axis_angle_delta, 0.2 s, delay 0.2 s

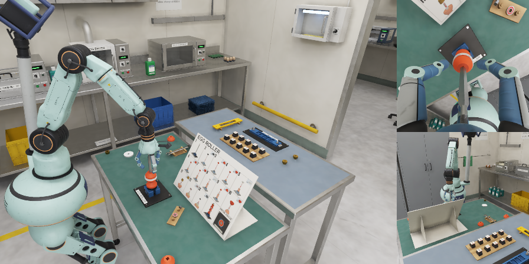R 331 -229 167, 1 -1 -100, -92 -39 0, 61, tips 0 -39 147, 33 19 147, -34 19 146. Base. Camera -50 -1179 902, 49 72 -48, 83 -56 1

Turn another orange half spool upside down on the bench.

position: 0.0 0.0 4.8; gripper: 6.1; thumb: 0.0 0.0 0.0; index: 0.0 0.0 0.0; middle: 0.0 0.0 0.0
